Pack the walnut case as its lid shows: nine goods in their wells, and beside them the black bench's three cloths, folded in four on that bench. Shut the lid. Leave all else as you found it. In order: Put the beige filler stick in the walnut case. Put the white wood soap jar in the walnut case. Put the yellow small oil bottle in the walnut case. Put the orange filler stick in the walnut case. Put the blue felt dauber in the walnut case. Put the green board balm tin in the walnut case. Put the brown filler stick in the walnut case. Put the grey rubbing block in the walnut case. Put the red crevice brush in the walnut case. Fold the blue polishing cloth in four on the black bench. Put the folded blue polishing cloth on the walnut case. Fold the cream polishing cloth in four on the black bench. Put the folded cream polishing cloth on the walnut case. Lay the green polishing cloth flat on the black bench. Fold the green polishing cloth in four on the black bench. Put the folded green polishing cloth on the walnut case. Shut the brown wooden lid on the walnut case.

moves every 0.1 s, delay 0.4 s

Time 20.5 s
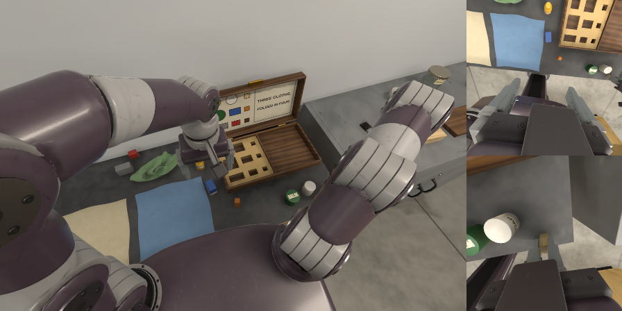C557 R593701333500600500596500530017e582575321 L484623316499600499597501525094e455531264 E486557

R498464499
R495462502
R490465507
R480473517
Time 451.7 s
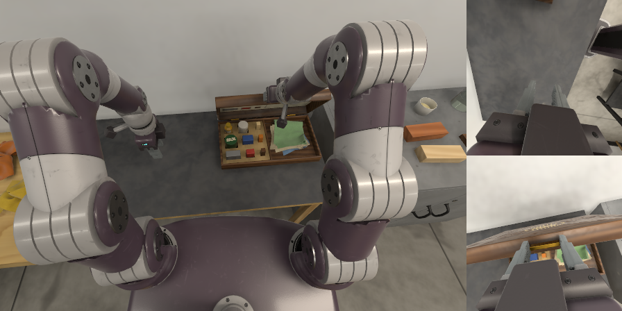C560 R536646390494576564600501509060e543546309 L439657341500600500511500401035e446545298 E500560

R500504491501500500500
R500501496
hold
hold
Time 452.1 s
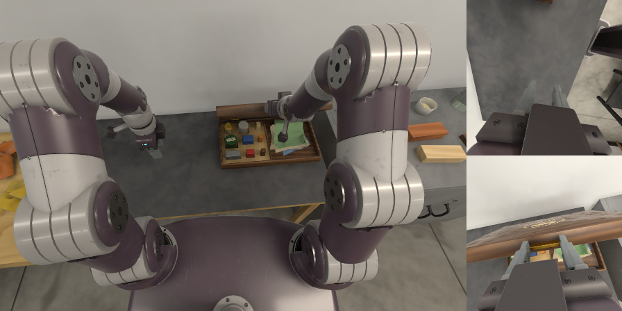C560 R537650382494573568600500509060e543546308 L439657341500600500511500401035e446545298 E500560

R500503494501501500500
R501508488503501500500
R501512484504500500500
R501513484504500500500
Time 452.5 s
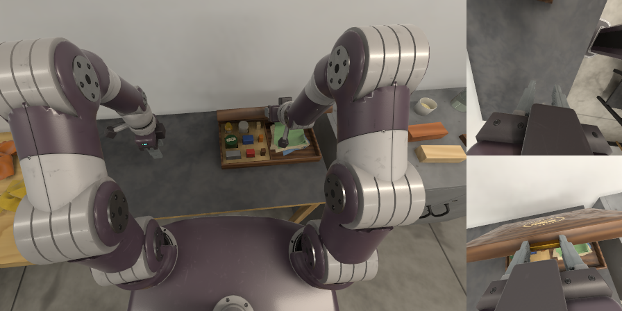C560 R538651380494572569600500509060e544547308 L439657342500600500511500401035e447545298 E500560

R501514484503500500500
R501514485503501500500
R501515485503501500500
R501516485503500501500
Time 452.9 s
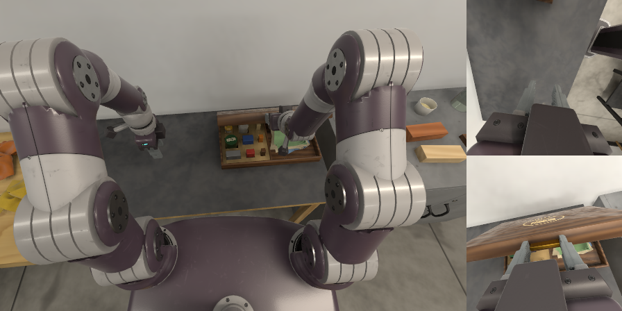C560 R538655375493569572600500509060e544548309 L439657342500600500511500401035e447545298 E500560

R501516486504500501500
R501516487504501501500
R501516488503501500500
R501517489503501500500
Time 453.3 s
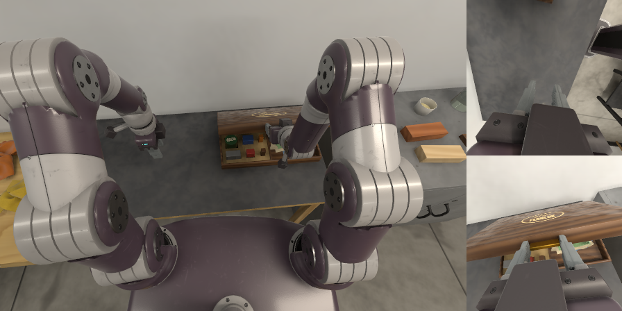C560 R539662368493564576600500509060e544555314 L439657342500600500511500401035e447545298 E500560

R501517490504500501500
R500517490504500501500
R500518491504500501500
R500519491503501501500
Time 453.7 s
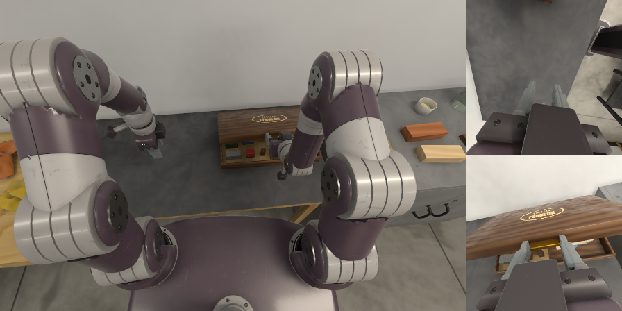C560 R539669363493560580600500508060e543565320 L439657342500600500511500401035e447545299 E500560

R500518492503501501500
R500518493503500500500
R500518494504500500500
R500518494504501501500
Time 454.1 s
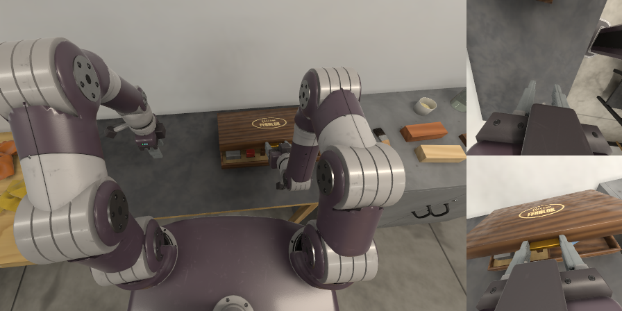C560 R540676359492555583600500509060e543574324 L439657342500600500511500401035e446545299 E500560

R500516495503501501500
R500513497502500501500
R500507498
hold
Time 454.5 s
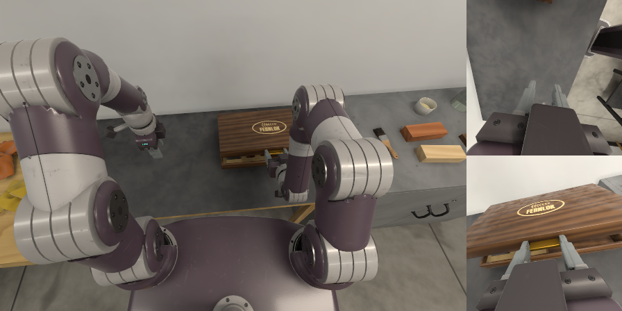C560 R540684356492551586600500509060e543587328 L439657342500600500511500401035e447545299 E500560

hold
hold
R500502499
R500505498501501500500
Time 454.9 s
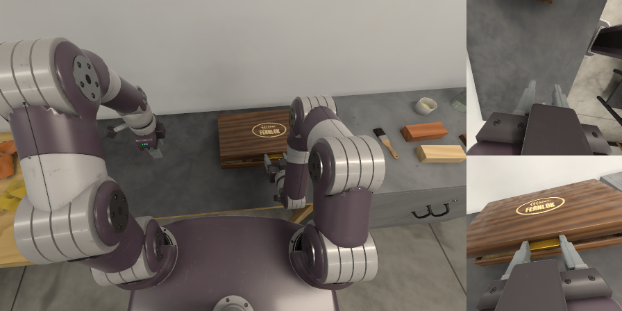C560 R540689355492548587600501509060e544596329 L439657342500600500511500401035e447545299 E500560

R500507498502501500500
R500507498
R500506498
R500505499501500501500
R500505499
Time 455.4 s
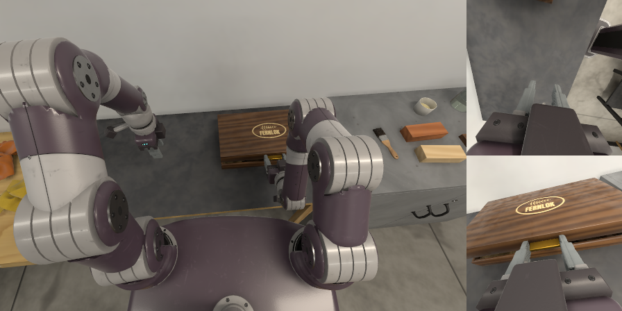C560 R540691355492547588600500509060e543599329 L439657342500600500511500401035e447545299 E500560

R500504499
R500503499501501500500
R500503499
R500503499
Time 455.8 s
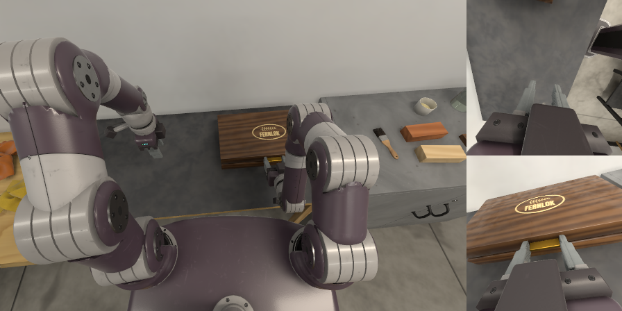C560 R540693354492546589600501509060e544602329 L439657342500600500511500401035e447545299 E500560

R500503499
hold
R500502499
hold
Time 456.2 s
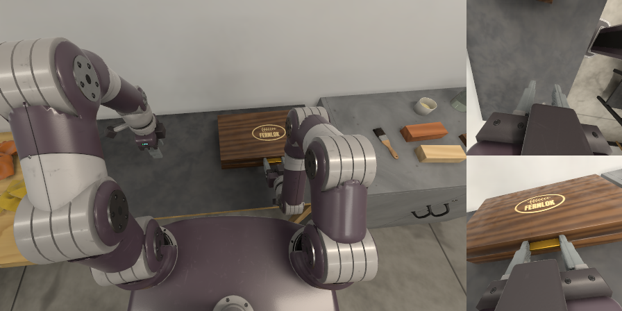C560 R540695354492544589600500509060e544606329 L439657342500600500511500401035e447545299 E500560

hold
R500501499499501501524 L500499499500500500518
R500500500 L500499499500500500536
R500499500
L500499499500500500518
R501495497498500500500
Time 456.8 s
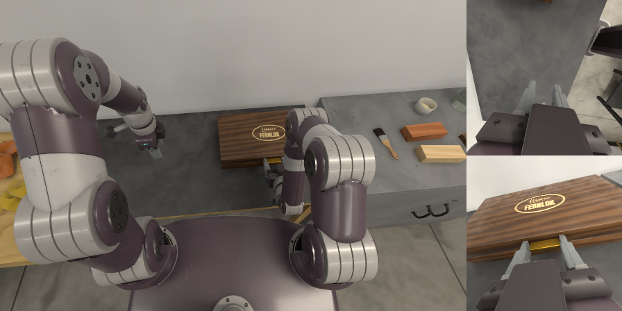C560 R540695354492544590600500509060e544606330 L439657342500600500511500401035e447545299 E500560

R501492494496500500500
R501491493495500500500
R501490493496500500504
R501488494495500499500e498481502 Le500500499
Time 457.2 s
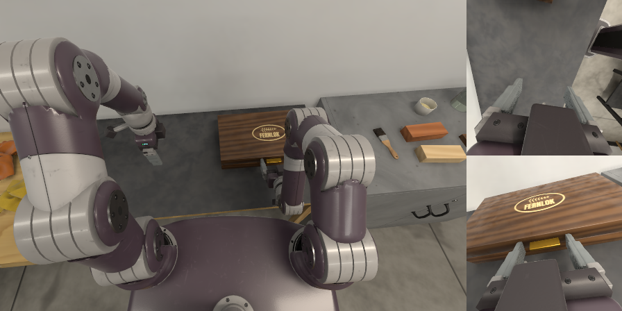C560 R540696354492545589600501509084e543606329 L439657342500600500511500401089e447545299 E500560

R500486495494500499500
R500481497492500499500
R501476498490500499500
R502473498488500499500
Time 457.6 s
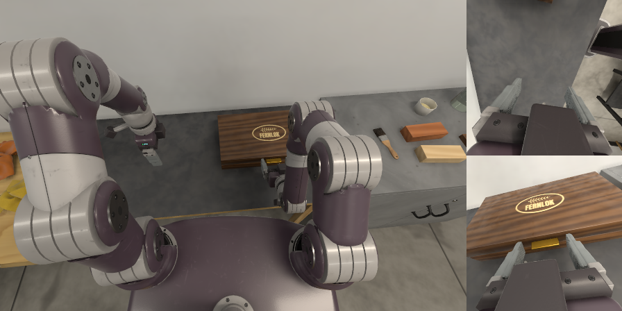C560 R541692352492550586600501509088e544599329 L439657342500600500511500401089e447545298 E500560

R502473497488500499505
R501472497488500499500
R501472498488500499497
R501472498488499499500
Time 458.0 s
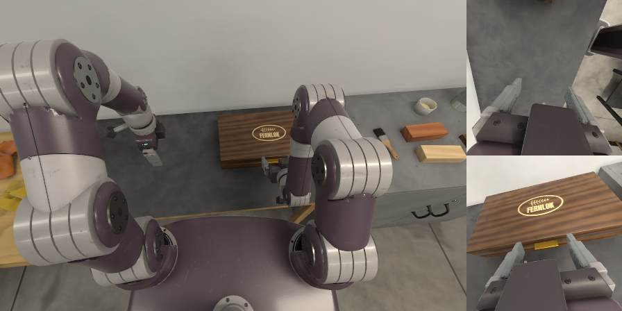C560 R541684350493560579600500509088e544584327 L439657342500600500511500401089e447545298 E500560

R502473497488499499500
R502478497490500499500e502467468
R501483498493500499500e501479473
R501491499496500499500e500489484
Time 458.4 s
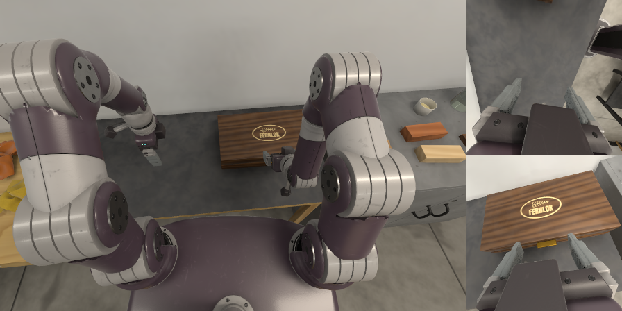C560 R541673350494574567600501508090e545561318 L439657342500600500511500401089e447545298 E500560

R501496500e500496495
Re500499499
hold
R500500499
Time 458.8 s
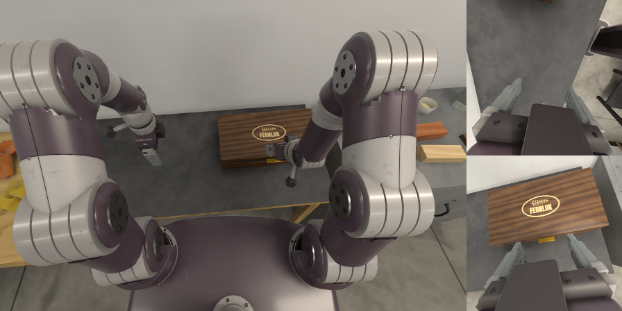C560 R542662349494583556600501509090e546545304 L439656342500600500511500401089e447545298 E500560

hold
L500499498
L500499498
hold
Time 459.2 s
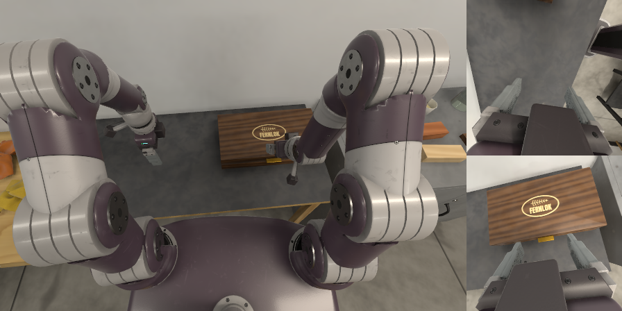C560 R542662349495583555600500509090e546545303 L439656342500600500511500401089e447545298 E500560

hold
hold
hold
hold
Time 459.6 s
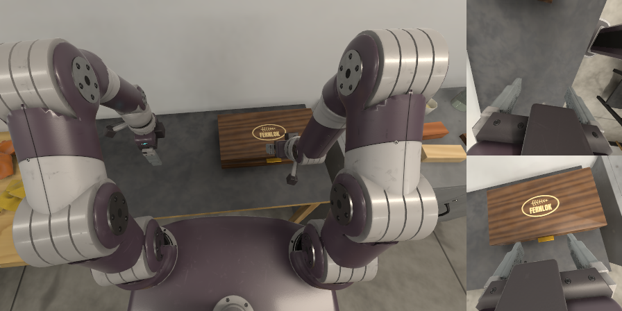C560 R542662349495583555600500509090e546545304 L439656342500600500511500401089e447545298 E500560

hold
hold
hold
hold
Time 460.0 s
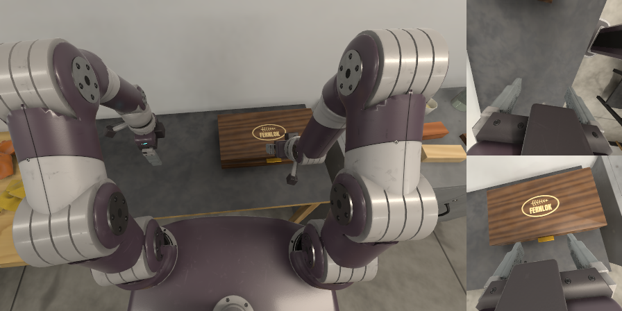C560 R542662349495583555600500509090e546545304 L439656342500600500511500401089e447545298 E500560

hold
